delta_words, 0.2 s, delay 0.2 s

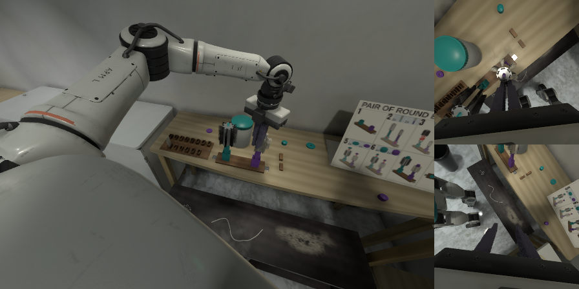R 437 249 52, -16 96 24, 84 0 55, 51. L 150 400 396, 0 100 1, 67 0 -75, 6. Base. Head 38 46. Camera 577, 0 72 70, 100 0 0

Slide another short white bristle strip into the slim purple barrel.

R right 0 L down 1 tipaway 0 open 15 B500500500 E499500
